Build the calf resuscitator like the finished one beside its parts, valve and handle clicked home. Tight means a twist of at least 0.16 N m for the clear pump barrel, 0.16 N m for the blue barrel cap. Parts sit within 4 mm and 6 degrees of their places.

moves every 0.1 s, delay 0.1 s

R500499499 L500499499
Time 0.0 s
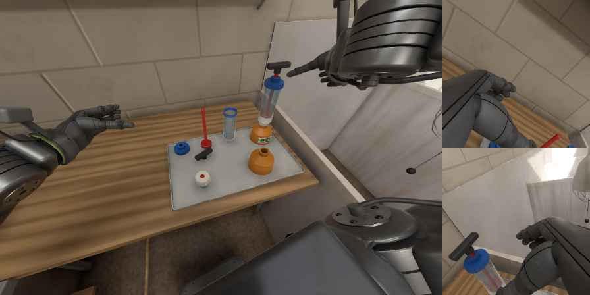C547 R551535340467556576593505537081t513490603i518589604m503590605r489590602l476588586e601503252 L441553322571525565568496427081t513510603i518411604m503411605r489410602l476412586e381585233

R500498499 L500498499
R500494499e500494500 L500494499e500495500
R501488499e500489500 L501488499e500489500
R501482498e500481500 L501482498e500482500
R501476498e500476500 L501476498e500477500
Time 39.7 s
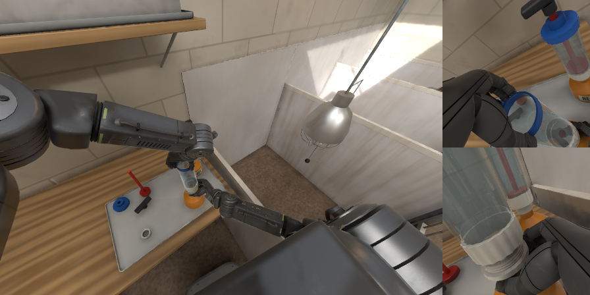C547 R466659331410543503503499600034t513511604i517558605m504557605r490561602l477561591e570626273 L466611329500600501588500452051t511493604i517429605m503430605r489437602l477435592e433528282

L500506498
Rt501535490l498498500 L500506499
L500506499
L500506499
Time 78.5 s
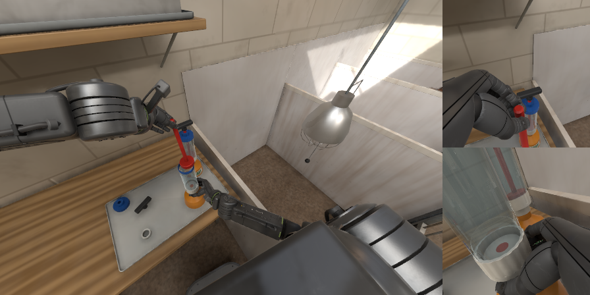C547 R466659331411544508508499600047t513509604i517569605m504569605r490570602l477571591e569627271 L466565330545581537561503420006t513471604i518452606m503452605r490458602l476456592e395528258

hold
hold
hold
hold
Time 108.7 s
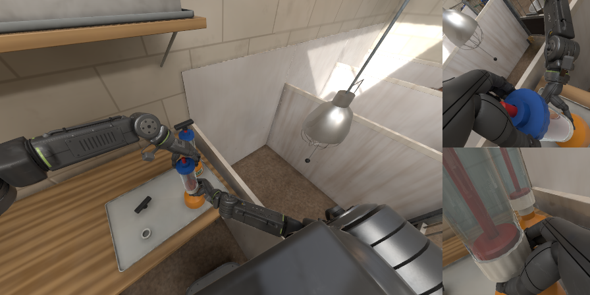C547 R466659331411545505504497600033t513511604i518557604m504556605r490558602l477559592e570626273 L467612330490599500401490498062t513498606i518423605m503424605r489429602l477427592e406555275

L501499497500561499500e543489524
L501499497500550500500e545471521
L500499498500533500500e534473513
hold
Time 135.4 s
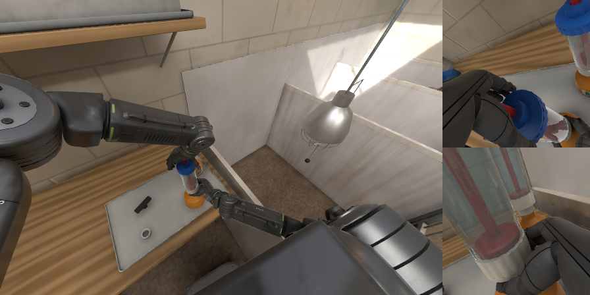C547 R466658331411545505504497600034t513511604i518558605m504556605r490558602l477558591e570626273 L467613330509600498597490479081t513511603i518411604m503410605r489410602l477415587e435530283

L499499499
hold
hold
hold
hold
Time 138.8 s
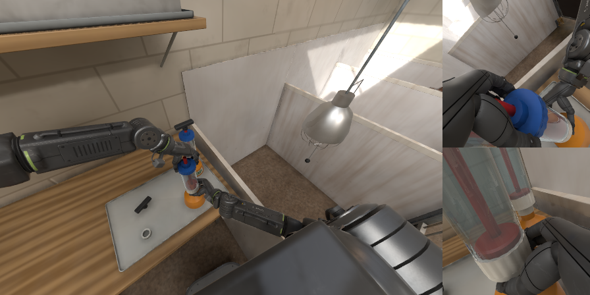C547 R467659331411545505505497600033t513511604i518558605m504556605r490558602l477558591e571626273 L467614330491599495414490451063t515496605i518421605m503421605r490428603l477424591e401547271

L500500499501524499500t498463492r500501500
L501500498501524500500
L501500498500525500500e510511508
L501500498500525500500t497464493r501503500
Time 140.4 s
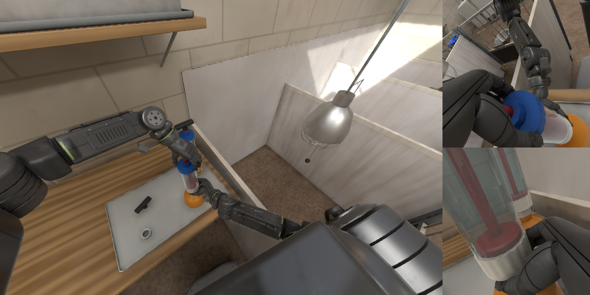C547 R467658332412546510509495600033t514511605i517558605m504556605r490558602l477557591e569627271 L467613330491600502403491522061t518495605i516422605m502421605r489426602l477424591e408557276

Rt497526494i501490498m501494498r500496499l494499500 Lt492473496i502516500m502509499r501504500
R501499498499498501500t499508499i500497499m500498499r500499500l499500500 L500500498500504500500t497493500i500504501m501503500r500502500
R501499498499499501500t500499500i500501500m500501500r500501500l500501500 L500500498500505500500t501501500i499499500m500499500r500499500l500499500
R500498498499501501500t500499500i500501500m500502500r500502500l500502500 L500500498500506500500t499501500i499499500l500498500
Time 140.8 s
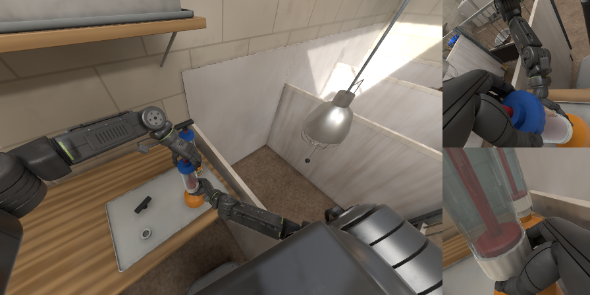C547 R467658332412546510509496600035t514510605i516559605m504557605r490558602l477557591e569627271 L467613330491600502403491523063t520496605i516421605m502421605r489426602l477424591e408557276

R500497498t500499500i500502500m500502500r500503500l500503500 L500497499500503500500t498501500i500498500m500498500r500498500l500498499
R500497498500501500500t500498500i500502500m500502500r500503500l499503500 L501489499500495500500t498502500i500498500m500498500r500497500l500498499
Rt500496499i500506500m500508499r500506500l498507500 L500479499500485500500t497507500i500495500m500494500r500493500l500493497
Rt499496499i501510500m500513499r500508500l499511500 L500472498500472500500t496513499i501493499m501492500r500490500l500491496e484475488
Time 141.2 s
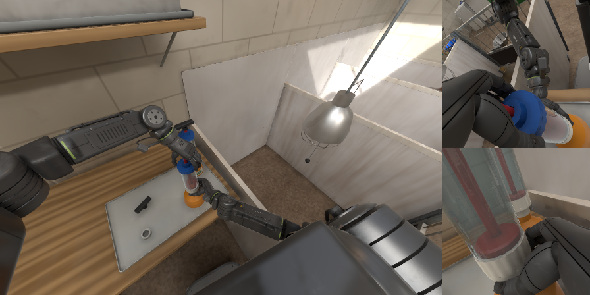C547 R467658331412546511510497599040t514508605i516561605m503559606r490561602l477560591e569627270 L467612330491600502403491525067t519498604i516418605m502419605r489424602l477424591e408557276

Rt499499500m500509500l501507500 L499468498500461500500t496511498r500489500l499489495
Rt499503500i501503500m500503500r500504500l501505500 L500466498500455500500l499494497
L498469501500452499500t498501500i501498500l499495497
Rt499503500m500499500 L489483507502451497500e486465481
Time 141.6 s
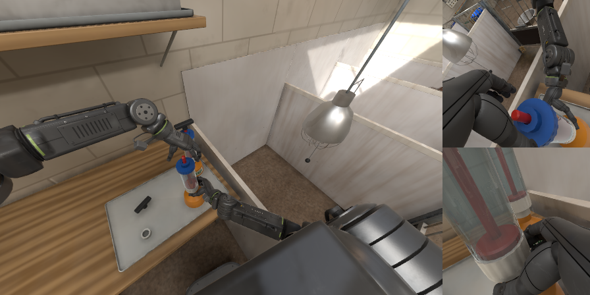C547 R467657331412546511510496599051t513507604i517570605m503570605r490569602l477571591e569627271 L467601330490599498403490480081t514511603i517413605m503411605r489411602l477414587e402543270

L477501513503450495500e487473482
L465522515505450494500e487481483
Rt500502500 L456538513505451494500
L453548502504453496500e487500487
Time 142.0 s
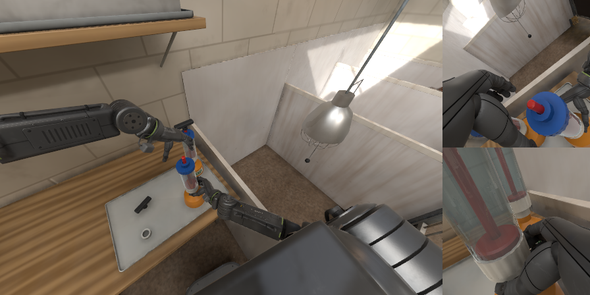C547 R467658332412546511510496599049t513508604i517570605m503569605r490569602l476571591e569627270 L461601334495600497424494435081t513511603i517411604m503411605r489410602l476412585e398537266

L453553491502454497500e481519486
L454555483502455497500
L454555480503455495500
Rt500502500 L454556479504454493500
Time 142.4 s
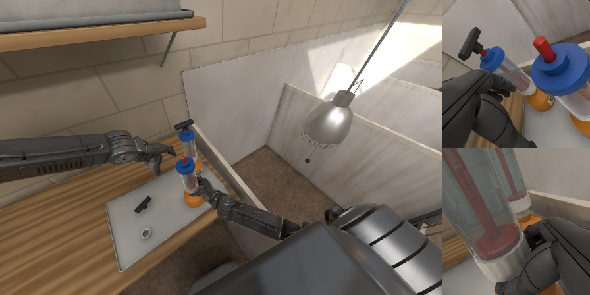C547 R467658331412546511510496599048t513509604i517570605m503569605r490569602l476571591e569627270 L444620333501600499474500403081t513511603i517411604m503411605r489410602l476412585e390545259

L454556479505454490500
L453556478506454489500e481559468
Rt499503500 L453557478506454489500e487555469
Rt499503500 L453557477506454489500e493551472
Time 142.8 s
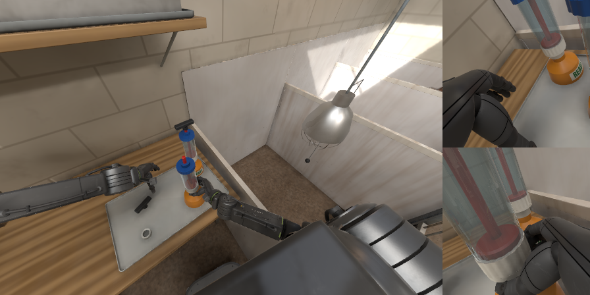C547 R467658332412546511510496599048t513509604i517570605m503569605r490569602l476571591e569627271 L429638327511599508526505404081t513511603i517411604m503411605r489410602l476412585e383565249

Rt500503501 L453557478506455489500e497547474
L456554478506457489500e501543477
L460549480506461490500e504538482
Rt500502500 L468539484504469492500
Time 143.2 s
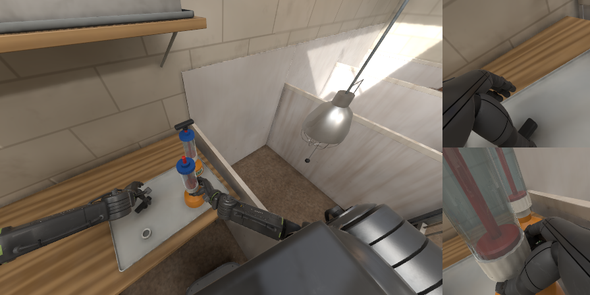C547 R467658332412546511510496599047t512510605i517570605m503569605r490569602l476571591e569627271 L416654321517597520566504425081t513511603i517411604m503411605r489410602l476412585e382576243

L477528488503477495500
L487516492
L495507496501494499500
hold
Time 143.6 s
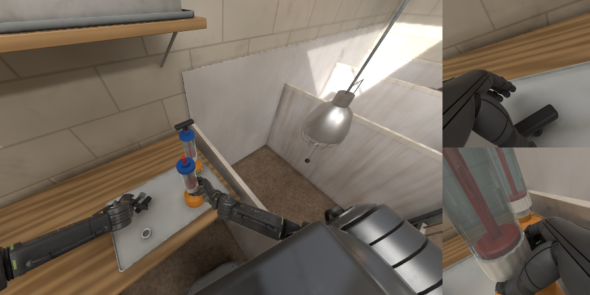C547 R467658332412546511510496599047t512509605i517570605m503569605r490569602l476571591e569627271 L407665317517594529585501447081t513511603i517411604m503411605r489410602l476412585e383584239

L500500499500499500500
Rt500502499 L501500499
hold
hold
hold
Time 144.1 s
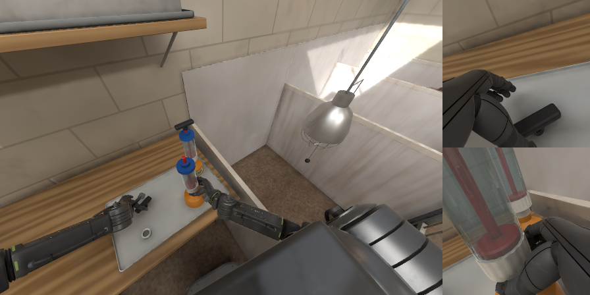C547 R467658332412546511510496599048t513509605i517570605m503569605r490569602l476571591e569627271 L406666317517594529586500449081t513511603i517411604m503411605r489410602l476412585e384585239

hold
hold
Rt500503500
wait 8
Rt501502500
Rt501502501
hold
hold
L502504502500499500500t500492501i500507501m500503500r501503500l500502502
L503510504500498500500t500486501i500513501m500509500r501508500l500507504
L504514505t500485501i500515501m500512500r500511500l501509505
L504516505500498500500t499487500i500513500m500512500r500511500l501509504
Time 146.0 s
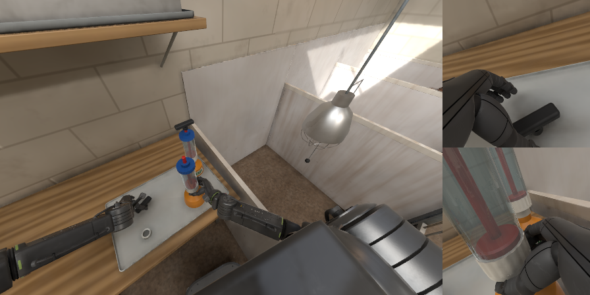C547 R467658332412546511510496599047t513509605i517570605m503569605r490569602l476571591e569627271 L407668318517594529587500450069t513500604i517421605m503417605r490416602l476417588e385586241

Rt500502499 L504515504t500487500i500512500m500512500r500511500l500511503
L503514504t500494500i500505500m500512500r500511500l500511502
L503509503t500495500i500504500m500505500r500510500l500506500
Lm500505500r500505500l500503500
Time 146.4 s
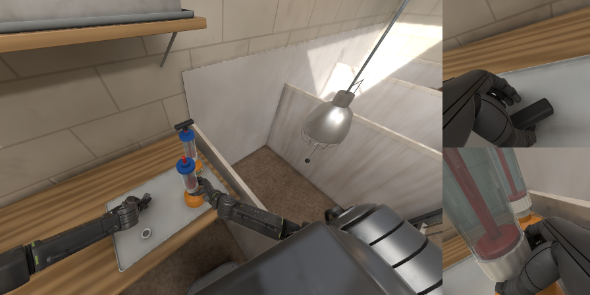C547 R467658332412546511510496599047t513509604i517570605m503569605r490569602l476571591e569627271 L407672319516594530587500451043t513488604i517433605m503431605r490429602l477429592e387589242

Lt500492499i500504499m500501499r500503500l500503500
Rt500503500 Lt500499500i500501500m500502500l500502500
Lt501492499i500505500m500503500
Lt500503500i500499500m500502500
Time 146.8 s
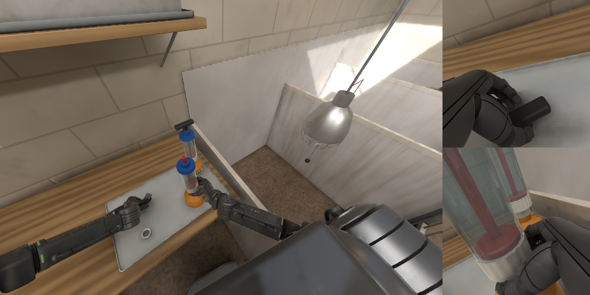C547 R467658332412546511510496599047t513509604i517570605m503569605r490569602l476571591e569627271 L408674320516594530587500451035t513483604i517437605m503434605r490435602l477433592e388590243

hold
hold
L501499500
hold
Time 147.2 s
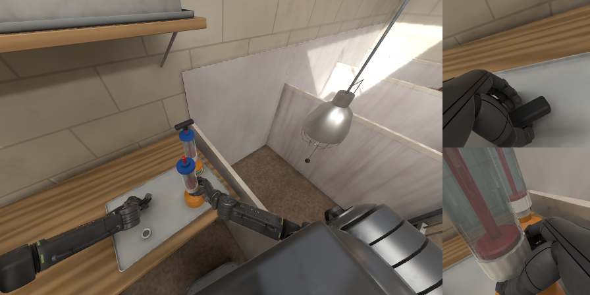C547 R467658332412546511510496599047t513510604i517570605m503569605r490569602l476571591e569627271 L408674320516594530587500451037t513486604i517436605m503436605r490435602l477433592e388590243

hold
Lt500496500i500504500m500504500r500505500l500504500
hold
Rt499502500 Lt500496500i500504500m500504500r500506500l500504500
Lt500497500i500504500m500504500r500506500l500504500
Lt500497500m500504500r500506500l500505500
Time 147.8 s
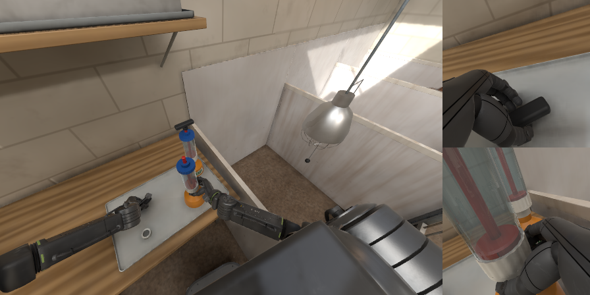C547 R467658332412546511510496599047t512509604i517570605m503569605r490569602l476571591e569627271 L408674320516594530587500451029t513482604i517440605m503441605r490441603l477438592e388590243

Lt500497500i500503500m500504500r500506500l500505500
Lt500497500i500504500m500504500r500506500l500505500
Lt500497500m500504500r500506500l500505500
Lt500501500i500504500m500504500r500502499l500505500
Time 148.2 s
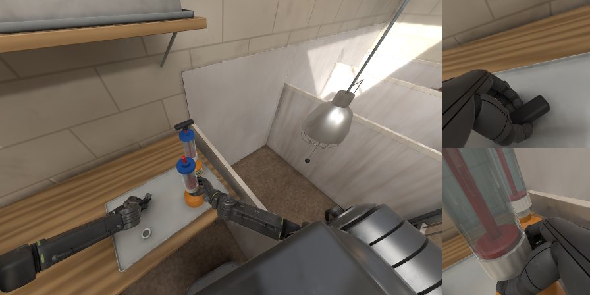C547 R467658332412546511510496599047t512510604i517570605m503569605r490569602l476571591e569627271 L408674320516594530587500451021t513479604i517444605m503446605r490448603l477444592e388590243

Rt500501500 Li500499500m500505500r500500499l500505500
Lt500490498i500503499m500501499r500502499l500502500
Lt503470489i500513495m500505497r500503499
Lt505456477i499522491m500510495r501505498
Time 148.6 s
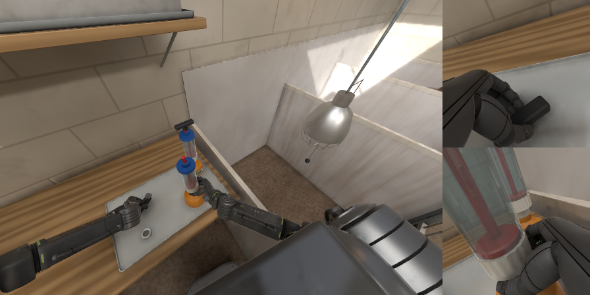C547 R467658332412546511510496599047t512510604i517570605m503569605r490569602l476571591e569627271 L408674320516594530587500451020t513480604i517445605m503448605r489450602l477449592e388590243

Rt501501500 Lt506455472i499525488m501514493r501507497
L501493499i501527487m501515493l500501500e498494502
L501482499t503458473i503529486m501516493l500502500e494488500
Rt500500501 L506466501500502500500t501458473m501515493e490481499
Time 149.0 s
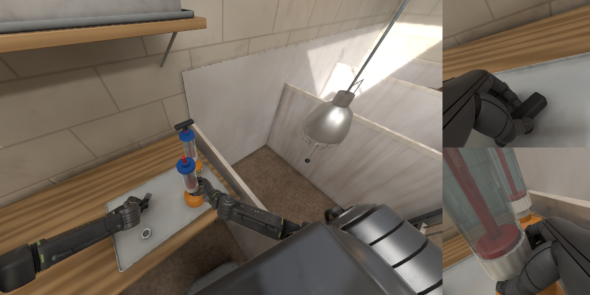C547 R467658332412546511510496599047t513510604i517570605m503569605r490569602l476571591e569627271 L408673320516594530587500451016t517474604i517444605m503448605r490452601l477449592e387589243

L515451503500504500500e488476499
L523439504500506500500e488472501
L529432505500507500500e490471503
Rt500500499 L532428505500508500500e492468506
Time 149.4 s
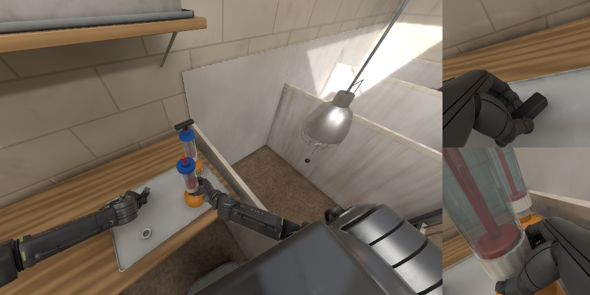C547 R467658332412546511510496599047t513510605i517570605m503569605r490569602l476571591e569627271 L412660321517594529586500449016t517475604i517445605m504448605r490452601l477451592e384582243

L534427505500509500500e494466509
L535426506500509500500t500458472r500504499
L535426506500509500500e499461515
L535425506500509499500e502446519
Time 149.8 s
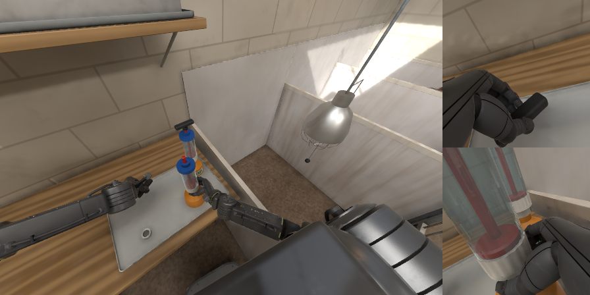C547 R467658332412546511510496599047t513510604i517570605m503569605r490569602l476571591e569627271 L422636323520594528581501441016t517475604i517445605m504448605r490452601l477451592e382572245

L535425505500509499500t500458473r501507497e508431522
L535425505500509500500e514419521
L535426505500509500500e520418517
L540431506499509500500e526424515
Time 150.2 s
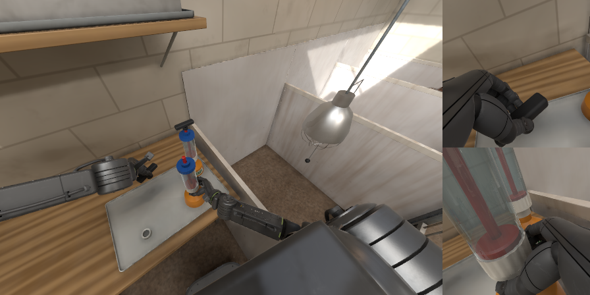C547 R467658332412546511510496599047t513510604i517570605m503569605r490569602l476571591e569627270 L434611325523594526574500433016t516475604i517445605m504448605r490451602l477451592e384552251

L548439508499510500500e533437518
L557455510500510500500e537457525
L563476511500510500500e540475532
L560494510500508500500t499458473e541483533
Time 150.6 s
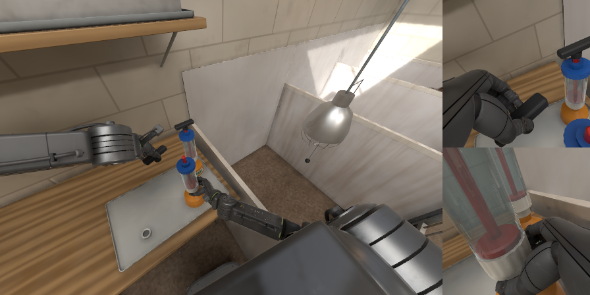C547 R467658332412546511510496599047t513510604i517570605m503569605r490569602l476571591e569627271 L451590328526594523566500425016t516475604i517445605m504448605r490451602l477451592e397528260

L549504508500506500500e536487527
L532507504500504500500e526493518
L517504501
L506502499
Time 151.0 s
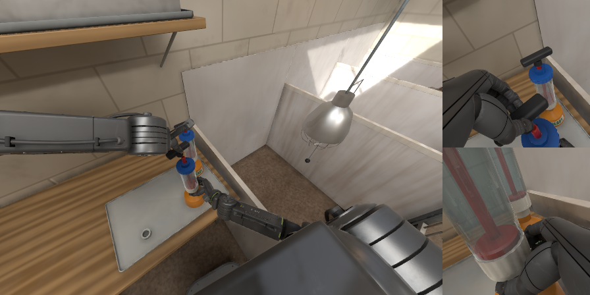C547 R467658331412546511510496599048t513509604i517570605m503569605r490569602l476571591e569627270 L465590330527594520561500420016t514475604i517445605m504448605r490451602l477451592e405525267

hold
hold
hold
hold
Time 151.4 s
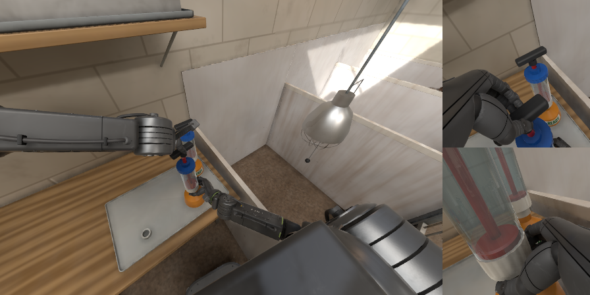C547 R467658332412546511510496599048t513509604i517570605m503569605r490569602l476571591e569627271 L467591331527594520560500420016t514475604i517446605m504448605r489450602l477451592e407525268

hold
L500499498
L499499498
hold
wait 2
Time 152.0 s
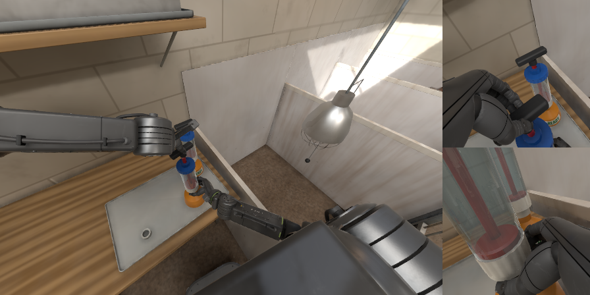C547 R467658332412546511510496599048t513509604i517570605m503569605r490569602l476571591e569627271 L467591330527594520560500420016t513475604i517446605m504448605r489450602l477451592e407525268

L500500498501500500500
L500501499502500501500
L500503499503500502500
L500505500504500503500
L500506499504500503500
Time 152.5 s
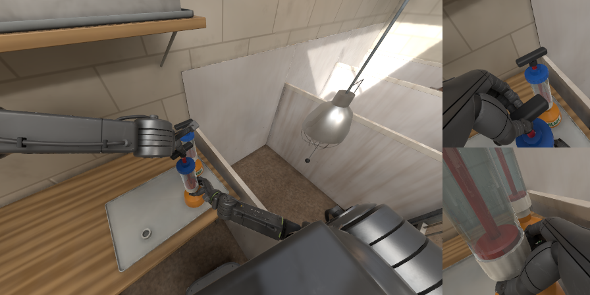C547 R467658332412546511510496599048t513509604i517570605m503569605r490569602l476571591e569627271 L467591331526594522560502420016t513475604i517446605m504448605r489450602l477451592e407525268

L500507499
L500507499
L499507499
L499506499
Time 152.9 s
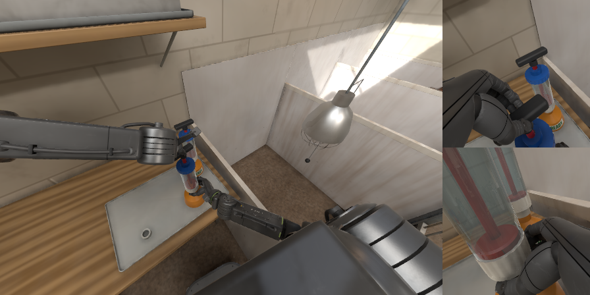C547 R467658332412546511510496599048t513509604i517570605m503569605r490569602l476571591e569627271 L467594331524594525560506420016t513475604i517446605m504448605r489450602l477451592e408527269

L500506499
L500506499t500457474i499527487m500516492
L500506498
L500506498
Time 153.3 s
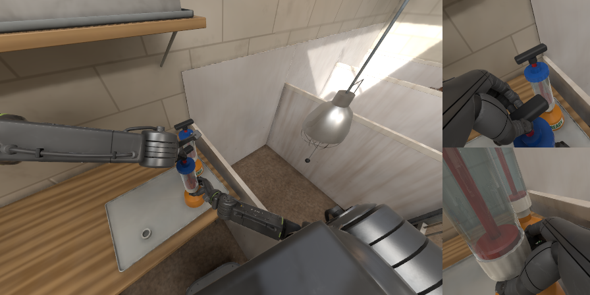C547 R467658332412546511510496599048t513509604i517570605m503569605r490569602l476571591e569627271 L467596331524594525560506420016t513476604i518446605m504448605r489450602l477451592e408528270

L500506498t503456473i498525488l501502499
L500507499
L500508499
L500510499
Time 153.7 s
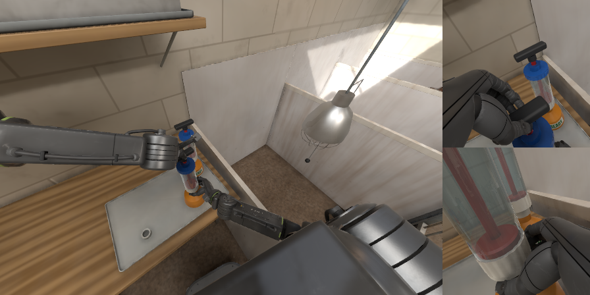C547 R467658332412546511510496599047t513509604i517570605m503569605r490569602l476571591e569627271 L467598331524594525560506420016t511476604i517447605m503448605r489449602l477450592e407529271

L500511499e503504504
L500513499t508455470m501514493r501507497
L500515499
L500500500500500500500
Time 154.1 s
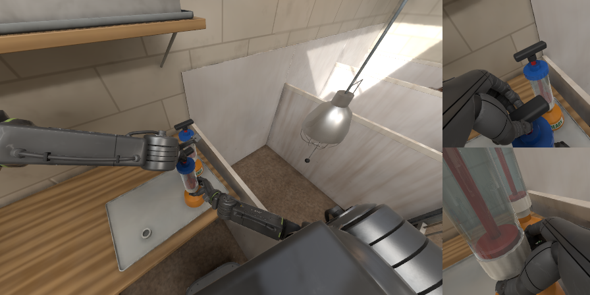C547 R467658332412546511510496599047t513509604i517570605m503569605r490569602l476571591e568627271 L466598332524594526560507420016t514476604i518446605m504448605r490449602l477451591e407529271

L500499500499500500500t506456471r500506498
hold
hold
hold
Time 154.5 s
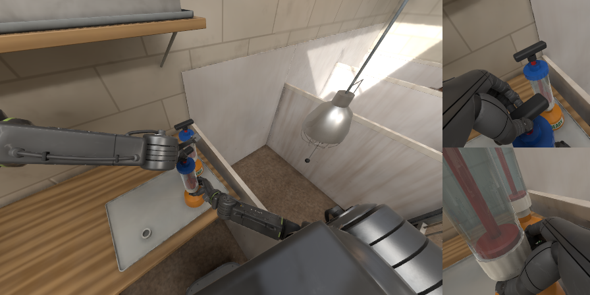C547 R467658332412546511510496599048t513509604i517570605m503569605r490569602l476571591e569627271 L466598331524594525559506420016t516475604i517445605m504447605r489450602l477452591e407529270

hold
R500499499500501500500t500497500i500502500m500503500r500503500l500503500 L501500498500501500500t502463481i499521492m500511496r501504499l500501500
R502500499500502500500t500494500i500506500m500507500r500507500l501504500 L501500498500502500500t500487496i500507498m500504499r500501500l500501500
R509498498m500506500 L500499499499503500500t500501500i501500500m500499500r500499500l500499500
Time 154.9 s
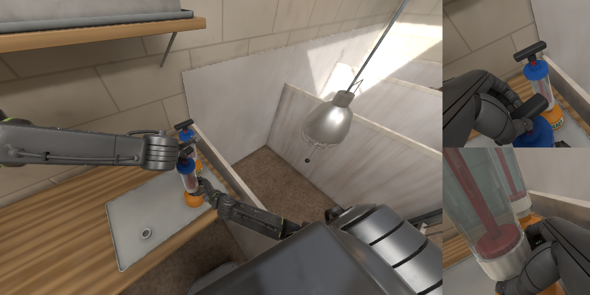C547 R467658332412546511510496599048t513509604i517570605m503570605r490570602l476572592e569627271 L466598331524594525559506420016t516475604i516445605m504447605r489450602l478452591e407529270

R518497497 L500497499t500501500i501499500r500498500l500498500
R525496496500499500500l500502499 L500487498t500501500i501499500m500498500r500498500l500497500
R530495495 L500476496500499500500t500501500i500498500m500498500r500497500l500497500
R534491496500499498500 L495468487500498499500t499505500i500495500m500495500r500493500l500492500
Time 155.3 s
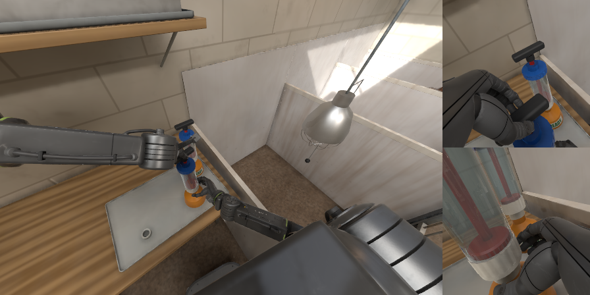C547 R473657331412546512511496599059t513503604i518576605m503576605r490576602l477576591e575625268 L467596331525594524557506418022t516478604i517443606m504445605r489448602l478450591e407527269

R538485496499499495500l500499501e540476511 L489467475499497499500t498510500i500490500m500490500r500487500l500488501e490471475
R544475498498499490500e549463526 L481473459498498498500t498514500i500486500m500485500r500485500l499482501e483467464
R549466499497500485500l500499500e554450536 L476481449496499498500t498515500i500485500m500484500r500485501l499482500e477473458
R550462499496500482500l500501500 L477489451496500497500i500491500r500488500l500488499e474485460
